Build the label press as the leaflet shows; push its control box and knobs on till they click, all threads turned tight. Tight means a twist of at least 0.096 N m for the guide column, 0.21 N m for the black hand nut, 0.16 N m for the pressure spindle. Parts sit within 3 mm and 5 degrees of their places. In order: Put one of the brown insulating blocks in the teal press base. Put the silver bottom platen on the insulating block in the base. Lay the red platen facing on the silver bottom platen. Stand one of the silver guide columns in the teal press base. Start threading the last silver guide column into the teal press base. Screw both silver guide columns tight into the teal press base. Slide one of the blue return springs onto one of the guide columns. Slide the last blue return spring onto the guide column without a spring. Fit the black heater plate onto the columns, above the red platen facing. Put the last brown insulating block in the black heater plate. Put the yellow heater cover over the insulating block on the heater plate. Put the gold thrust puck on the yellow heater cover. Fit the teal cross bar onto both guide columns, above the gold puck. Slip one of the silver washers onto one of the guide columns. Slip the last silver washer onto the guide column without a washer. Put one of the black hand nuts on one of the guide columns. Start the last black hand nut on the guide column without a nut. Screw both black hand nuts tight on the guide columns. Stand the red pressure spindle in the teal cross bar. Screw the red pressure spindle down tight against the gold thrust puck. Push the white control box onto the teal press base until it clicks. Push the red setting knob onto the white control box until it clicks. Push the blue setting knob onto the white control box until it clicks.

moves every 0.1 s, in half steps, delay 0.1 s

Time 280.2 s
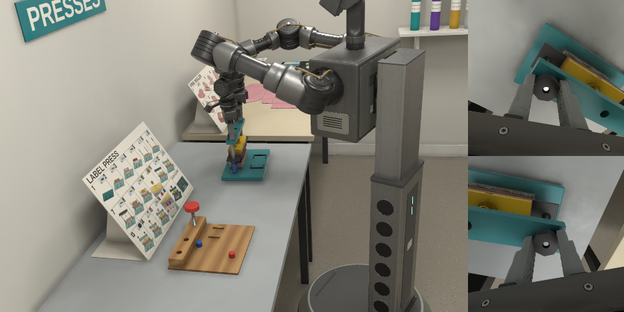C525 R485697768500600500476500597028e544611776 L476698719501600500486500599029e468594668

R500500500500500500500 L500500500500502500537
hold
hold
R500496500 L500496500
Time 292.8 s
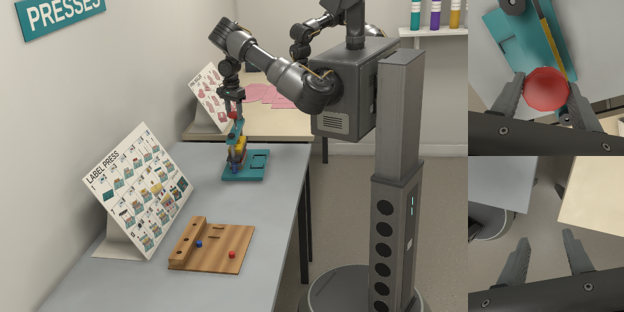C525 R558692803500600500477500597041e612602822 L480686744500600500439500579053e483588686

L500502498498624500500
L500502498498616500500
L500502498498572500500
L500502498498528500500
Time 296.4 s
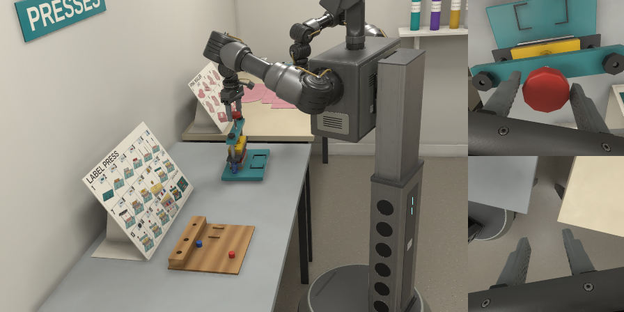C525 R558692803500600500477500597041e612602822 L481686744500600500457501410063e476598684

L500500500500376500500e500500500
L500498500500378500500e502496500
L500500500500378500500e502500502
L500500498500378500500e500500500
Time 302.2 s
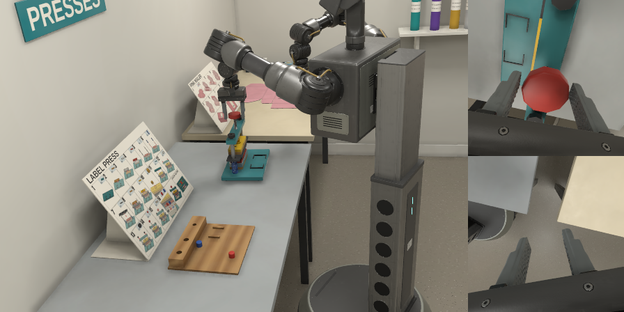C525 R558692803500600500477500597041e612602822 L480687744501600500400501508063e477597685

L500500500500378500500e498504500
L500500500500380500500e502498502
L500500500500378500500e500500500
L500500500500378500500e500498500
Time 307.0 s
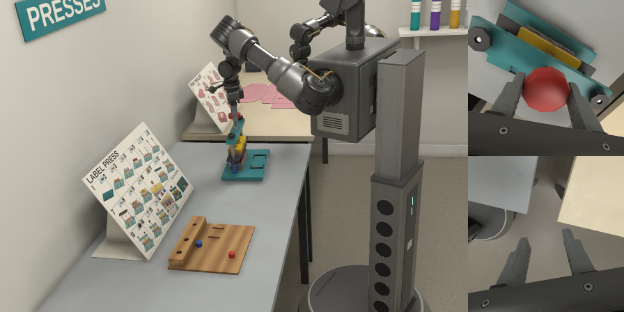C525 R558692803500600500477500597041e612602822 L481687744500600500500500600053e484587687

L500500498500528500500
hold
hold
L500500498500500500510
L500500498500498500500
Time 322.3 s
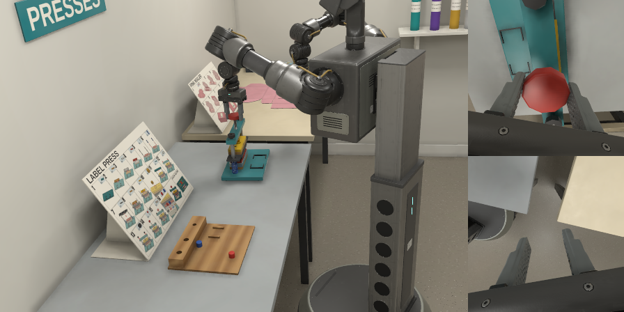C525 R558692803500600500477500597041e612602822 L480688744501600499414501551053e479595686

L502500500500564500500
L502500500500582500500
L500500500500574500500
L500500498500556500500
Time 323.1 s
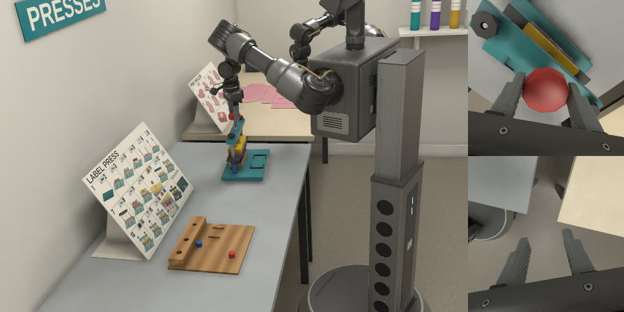C525 R558692803500600500477500597041e612602822 L480688744500600499470501595053e482590687

hold
L502500498500502500513
hold
hold
L500500500
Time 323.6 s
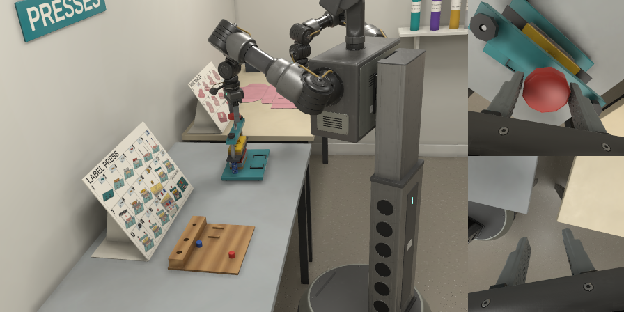C525 R558692803500600500477500597041e612602822 L481688744500600499472501596064e482590687

L498494500
L498482500
L498464498502498500500
L496446496500496500500
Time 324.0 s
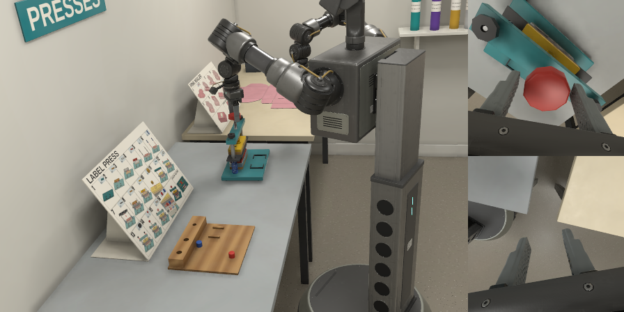C525 R558692803500600500477500597041e612602822 L480686744500600499472501596066e482589686

L487450485500488500500
L474476470500474500500
L458506452500460500500
L443530439500448500500
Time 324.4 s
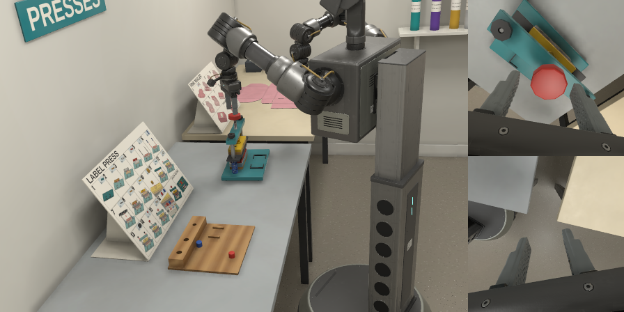C525 R558692803500600500477500597041e612602822 L478678740500600500463500593066e482584681

L432540426500438500500
L427544417500430500500
L425546413500426500500
L425546415500428500500
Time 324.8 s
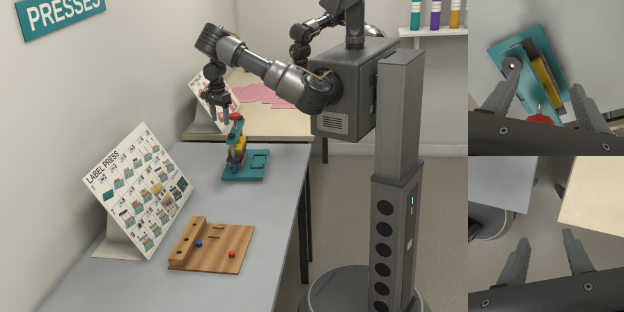C525 R558692803500600500477500597041e612602822 L464685726500600500427500568066e470590669

L423546415500428500500e450554423
L423546415500428500500
L427544417500432500500
L438536428500440500500
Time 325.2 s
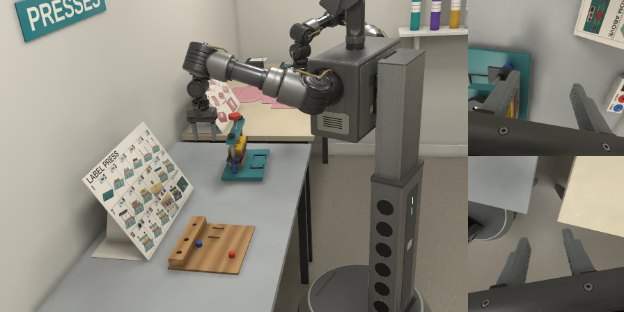C525 R558692803500600500477500597041e612602822 L448695708501600500402501522066e460600652

L454526448500454502500
L471518467498470502500
L483510483498484500500
L493504493500494500500
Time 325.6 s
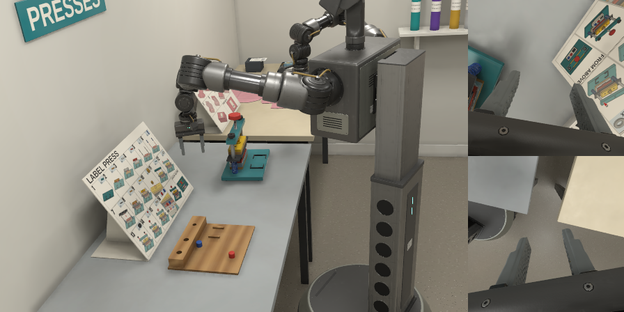C525 R558691803500600500477500597041e612602822 L438701696501600500401501487066e456606643

hold
hold
B500500499
B503500491
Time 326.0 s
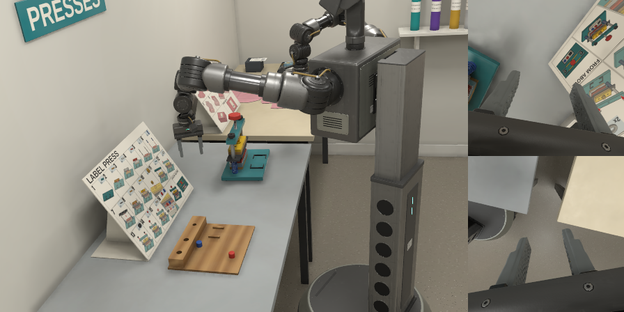C525 R558692803500600500477500597041e612602822 L437702695501600500401501484066e456607642

B509500476
L502500504 B515499458
R501504506 B519499444
L501500510 B522499437
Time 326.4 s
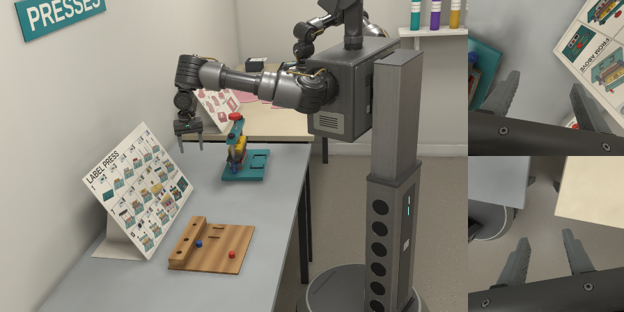C525 R562691805500600500481500598041e619602823 L437701703500600501401500489066e452607654

B524499432
R502498498 B524498432
B522499438
B518499450
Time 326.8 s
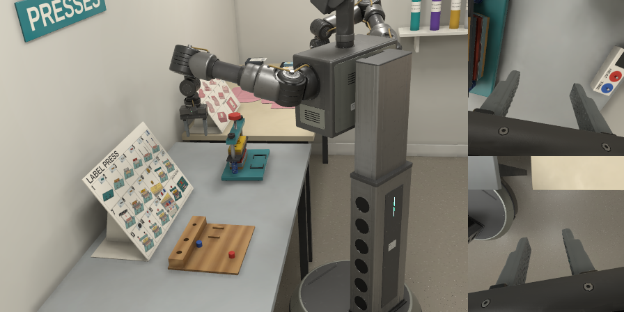C525 R585692819500600500503500600041e642602824 L440701747501600500401501511066e444607691

B513499463
L499500494 B507500479
R498496496
R496496496 L497498492
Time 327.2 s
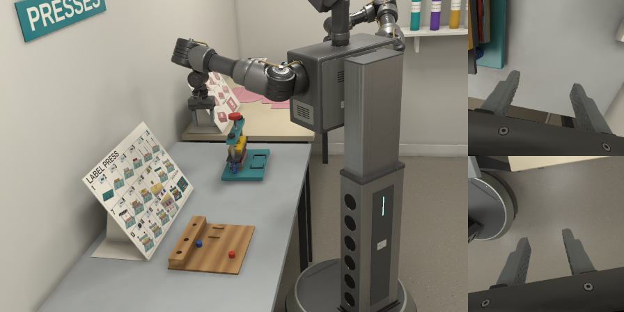C525 R598692824499600499515501599041e655602822 L446702770500600499403501523066e443607713

hold
L500500500
hold
hold
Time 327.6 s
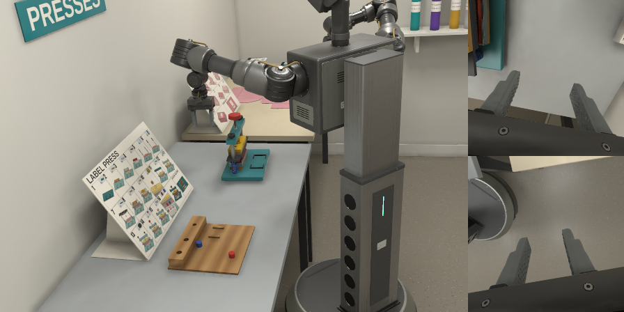C525 R597691823500600500515500599041e655602822 L445701768501600500403501522066e443607712

hold
hold
L490504495500500500536
L479512490
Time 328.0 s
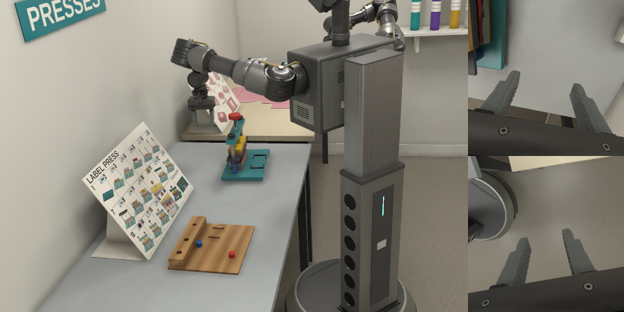C525 R597691824500600500515500599041e655602822 L445702768501600500403501522066e443607712

L458522480
L436530470e476534470
L417540461
L406548454e475550466
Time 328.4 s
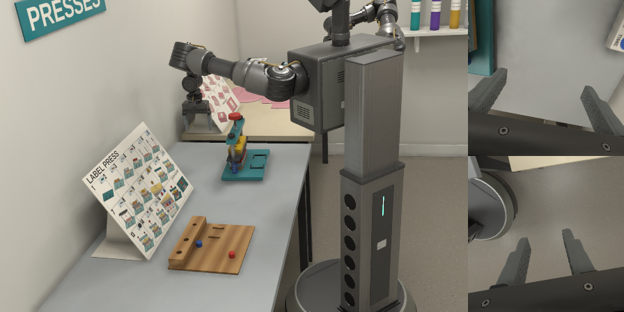C525 R597692824500600500515500599041e655602822 L437705765500600500403500522102e440611709

L400550451e479550468
L400550453e482546472
L400550453e485550483
L405550456
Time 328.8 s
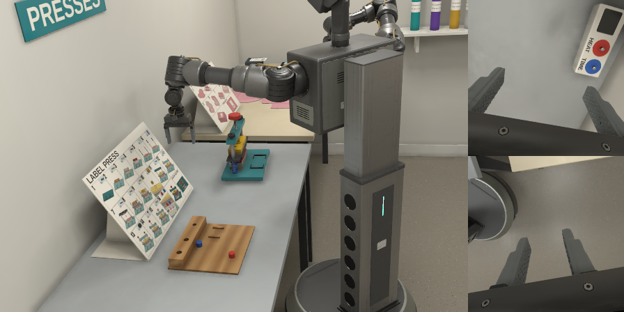C525 R597691824500600500515500599041e655602822 L417716755501600500403501522102e436621702

L427554464
L454552478
L479542492
L494532497
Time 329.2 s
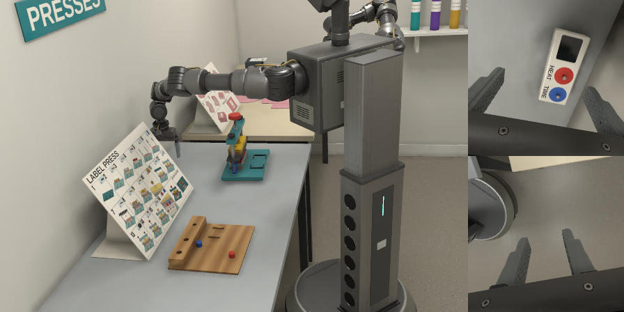C525 R597691824500600500515500599041e655602822 L401727747501600500403501522102e436631703

L500516502502500502500
hold
L500500500
hold
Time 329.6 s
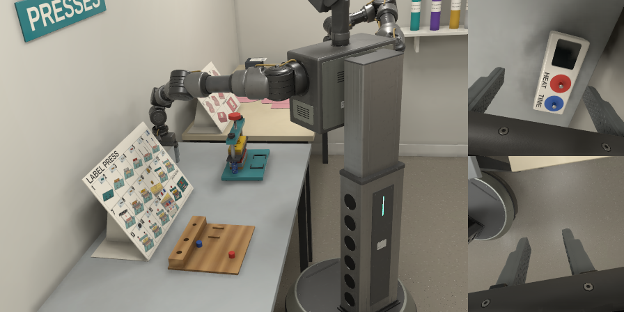C525 R597691824500600500515500599041e655602822 L400731747500600500403500522102e436634704

hold
L500508500
L500520502
L500534502
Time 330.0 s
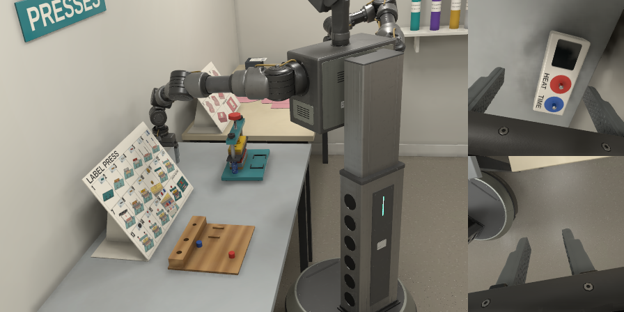C525 R597691824500600500515500599041e655602822 L400732747500600500402500522102e436634704

L500540500498500502500
L500534498
L502524500
L500512500
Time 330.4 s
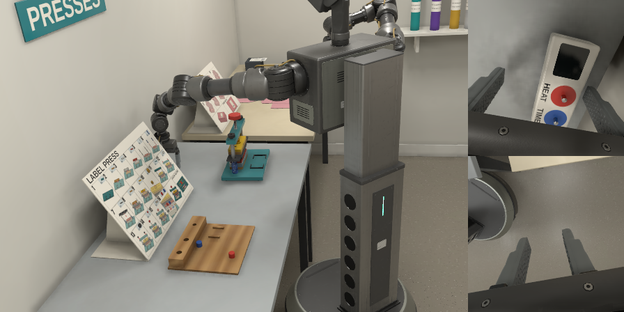C525 R597691824500600500515500599041e655602822 L400740747499600499403500522102e438640707

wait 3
L500498500500500500460
L500498500500500500460
L500500500500500500460
L500500500500500500460
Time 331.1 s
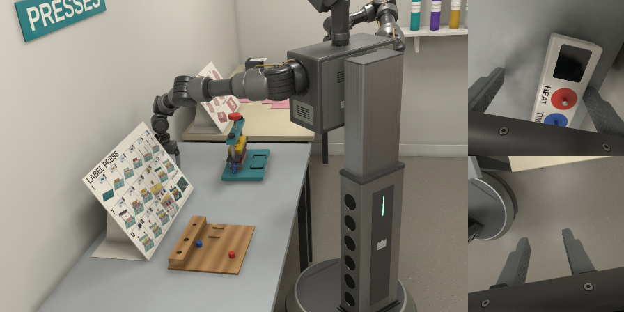C525 R597691824500600500515500599041e655602822 L400741747499600499403500522101e438641707

L502500500500500500460
L502500500500500500460
L500500500500500500460
L500500498500500500490
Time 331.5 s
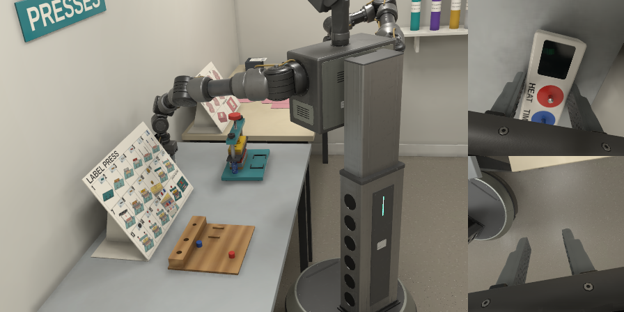C525 R597691824500600500515500599041e655602822 L400741747499600499403500522052e438641707

L500500498500500500490
L500500500500500500490
hold
hold
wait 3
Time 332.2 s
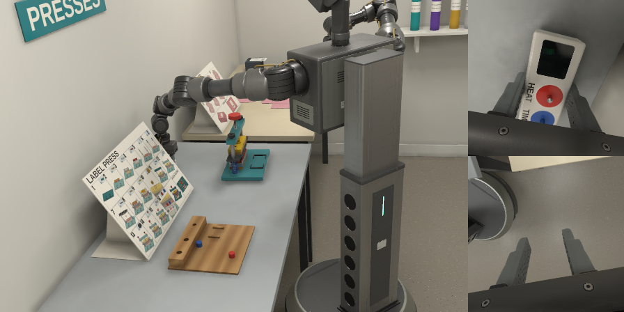C525 R597691824500600500515500599041e655602822 L400741747499600499403500522049e438641707

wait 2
L500486500
L502470500
L514442499
L532420499
L558406499
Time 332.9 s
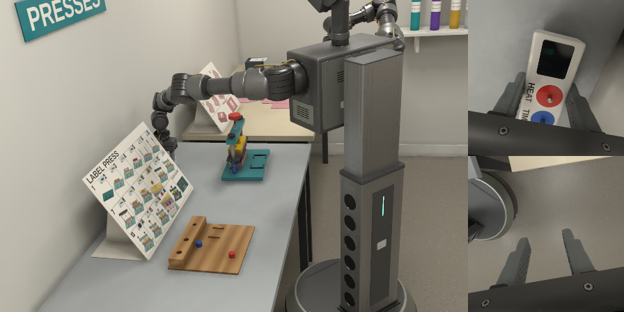C525 R597692824500600500515500599041e655602822 L401735748499600499403499522049e437636705

L580404499500500498500
L590402500
L590402500
L592402500e500438474
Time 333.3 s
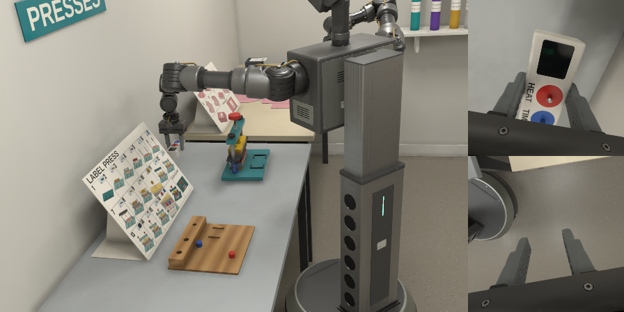C525 R597691824500600500515500599041e655602822 L416715747499600500403499522049e433622694

L592404500e507428485
L592404500e514422495
L592402500e520418500
L590404500e528414504
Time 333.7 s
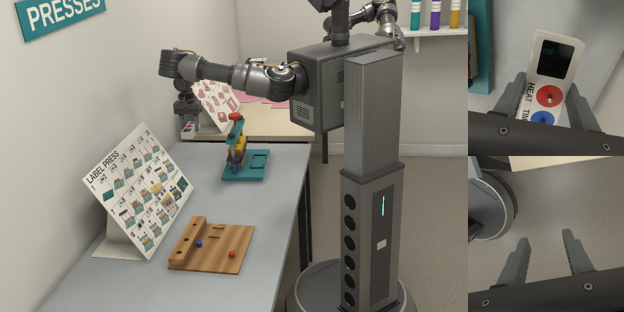C525 R597691824500600500515500599041e655602822 L435695748499600500403499522049e434607690

L595408498e532416505
L605432493e527440510
L616460486e521462516
L624482479e520474526
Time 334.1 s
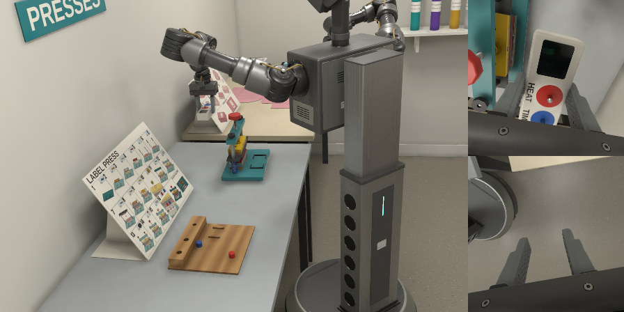C525 R597691824500600500515500599041e655602822 L455677747499600500403499522049e439592690

L631494475e525476538
L631498475498498498500e532476551
L633498473e541474562
L629512475e548480576
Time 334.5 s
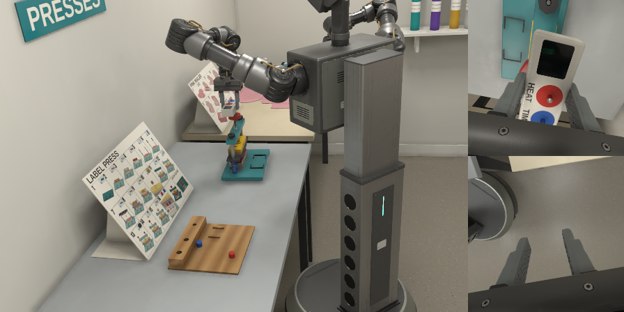C525 R597691824500600500515500599041e655602822 L481675742499600500402499522049e444586697

L620534476498498498500
L590572484
L553606494498496498500
L516624503e506604575
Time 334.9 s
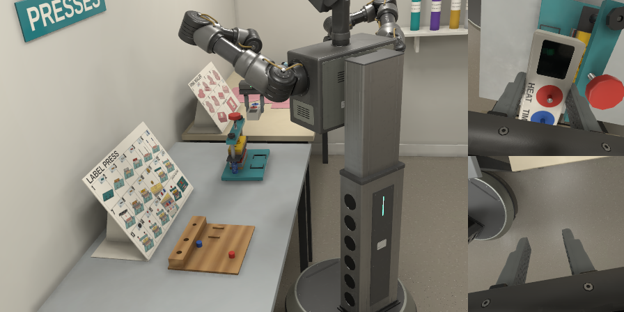C525 R598691824500600500515500599041e655602822 L504682738499600500402499521049e454586716

L491628507500496500500e494614552
L481630508e481628531
L481626508500498500500
L485614507500498500500
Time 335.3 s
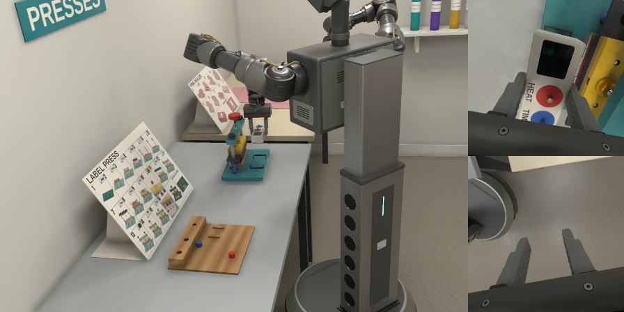C525 R597691824500600500515500599041e655602822 L504708739499600499402500518049e453610728

L488596505
L494568501502498500500
L498542500
L500520500
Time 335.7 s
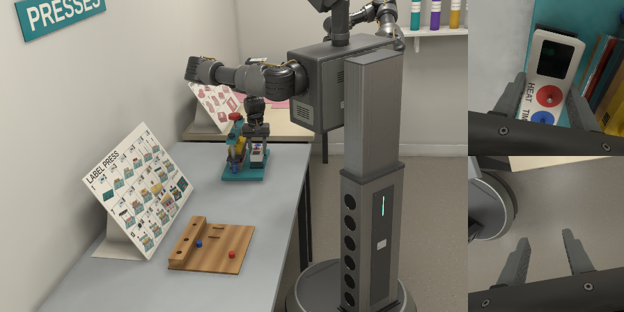C525 R597692824500600500515500599041e655602822 L502729740499600499402500517049e451629728

hold
hold
hold
L500500500
L500504498
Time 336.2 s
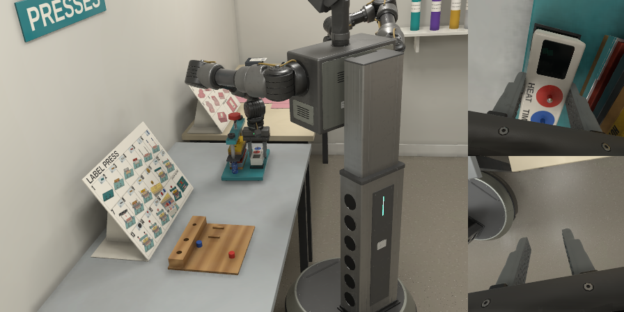C525 R597691824500600500515500599041e655602822 L501731740499600499401499517049e451632728

L500508498
L500510498
L500510500
L500510500
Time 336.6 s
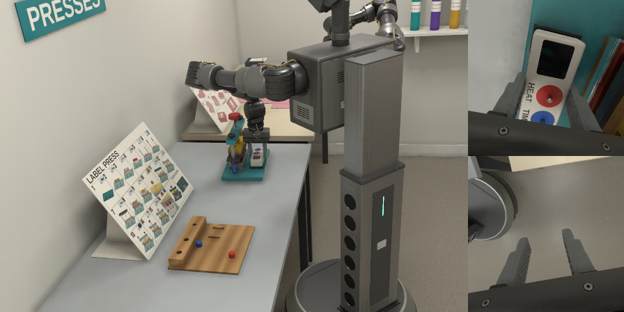C525 R597691824500600500515500599041e655602822 L501733740499600499401499517049e451633728

L500506500
hold
hold
L500504500
L500508500
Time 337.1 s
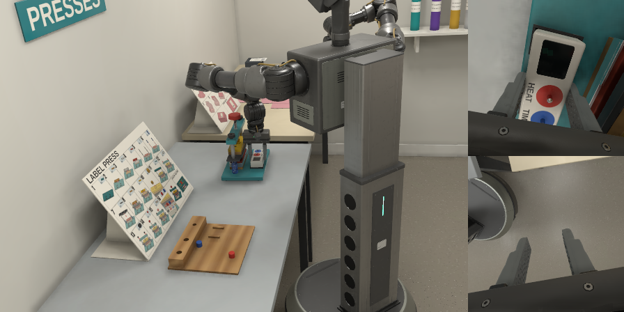C525 R597691824500600500515500599041e655602822 L501734740499600499401500517049e451634728

L500512500
L500514500
L500518500
L500522500
hold
